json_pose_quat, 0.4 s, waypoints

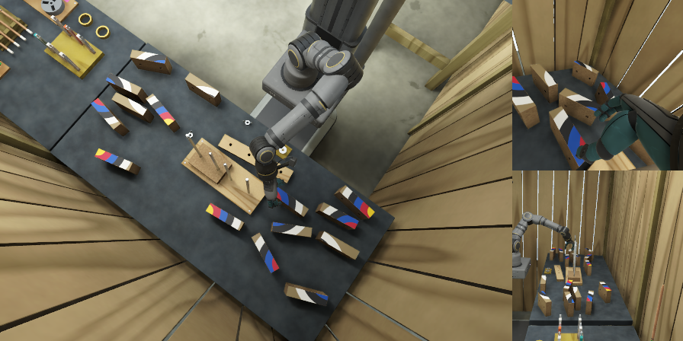R 499 216 181, -25 31 -92, 91 40 -12, 54, tips 13 6 105, 18 73 106, 3 73 105. Base. Camera 662 231 1296, -16 -11 -98, -60 80 0
{"arm": {"position": [0.499, 0.216, 0.181], "rotation": [0.196, -0.545, -0.813, -0.059], "gripper": 0.054, "thumb": [0.013, 0.006, 0.105], "index": [0.018, 0.073, 0.106], "middle": [0.003, 0.073, 0.105]}, "base": [0.000, 0.000, 0.000]}

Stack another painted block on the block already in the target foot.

{"arm": {"position": [0.552, 0.325, 0.124], "rotation": [0.220, -0.499, -0.829, -0.123], "thumb": [0.013, 0.005, 0.105], "index": [0.018, 0.073, 0.105]}}
